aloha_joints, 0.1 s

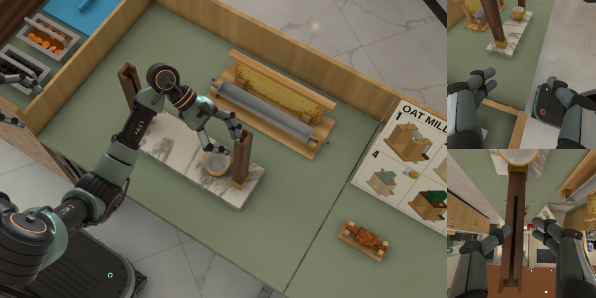R joints 29 -8 86 -64 -105 -26, 552 -370 215, 0 -80 -60, 99 7 -8, 35, tips 0 -26 145, 12 25 146, -12 26 146. L joints -17 39 135 75 -71 42, 363 139 196, 24 -75 -62, -96 -27 -4, 86, tips 0 52 145, 12 -51 147, -12 -50 147. Torso joints 724. Base. Camera 102 -633 1365, 34 21 -92, 54 -84 0
[-0.299, 0.678, 2.352, 1.305, -1.232, 0.736, 0.68, 0.000, 0.052, 0.145, 0.012, -0.051, 0.147, -0.012, -0.050, 0.147, 0.511, -0.144, 1.495, -1.109, -1.834, -0.456, 0.28, 0.000, -0.026, 0.145, 0.012, 0.025, 0.146, -0.012, 0.026, 0.146, 0.724, 0.000, 0.000, 0.000]

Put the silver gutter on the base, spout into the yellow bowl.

[-0.299, 0.678, 2.352, 1.305, -1.232, 0.737, 0.68, 0.000, 0.052, 0.145, 0.012, -0.051, 0.147, -0.012, -0.051, 0.147, 0.578, -0.156, 1.425, -1.046, -1.824, -0.705, 0.22, 0.000, -0.023, 0.145, 0.012, 0.021, 0.147, -0.012, 0.022, 0.147, 0.723, 0.000, 0.000, 0.000]
